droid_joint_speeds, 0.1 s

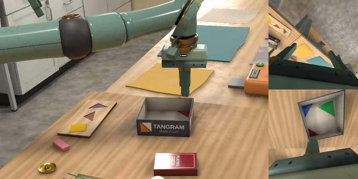R joints 106 14 -95 38 129 -108 -7, 694 -202 72, -1 0 -100, -91 42 1, 0. L joints 153 49 -94 141 148 -105 124, 357 170 254, 34 0 -94, 0 100 0, 110. Torso joints 202. Camera 359 -1218 558, 18 90 -40, 97 -23 -8

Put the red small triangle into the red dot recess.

[-0.13, -0.09, 0.01, -0.16, -0.12, 0.13, -0.13, 1.00, -0.01, 0.00, 0.00, -0.01, -0.01, 0.00, 0.00, 0.00, 0.000]
